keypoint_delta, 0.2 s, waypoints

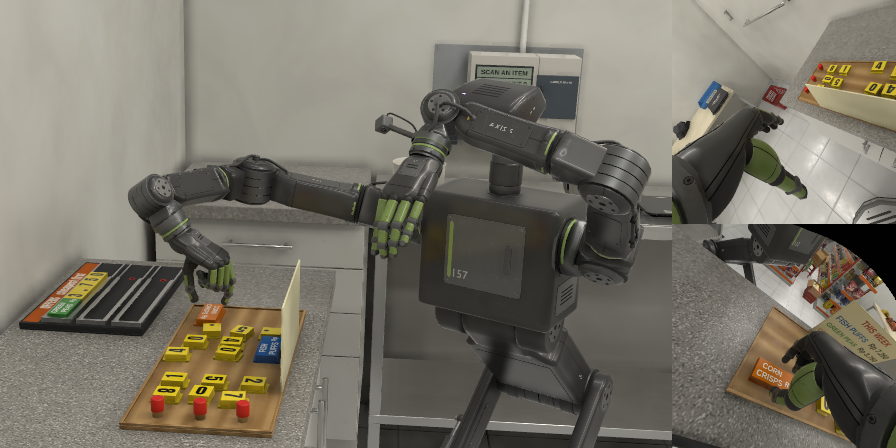R -221 620 1688, 0 100 1, 99 0 -13, 26, tips 15 18 124, 15 76 125, 7 43 74, -10 40 66, -21 39 59. L 112 434 1470, 0 100 0, 55 0 83, 96, tips 15 12 123, 21 -106 124, 4 -106 125, -13 -107 122, -28 -104 102. Base. Camera 671, 1 27 96, 100 -3 0

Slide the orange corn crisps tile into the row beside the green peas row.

R502504498496501499505501501t500500500i500499500m500501499r500500500l500500500 L500499501499501500499501500 B500500500
